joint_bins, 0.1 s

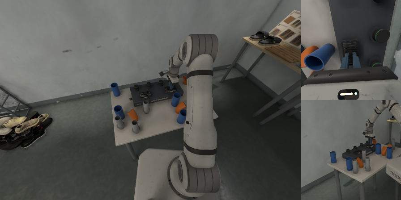R joints -3 45 90 -1 45 -106, 657 32 95, 0 -1 -100, 94 34 -1, 11. Torso joints 448. Base. Camera -1 155 753, 62 4 -79, 6 -100 0

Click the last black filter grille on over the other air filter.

128 129 128 128 127 128 0 128 128 128 128
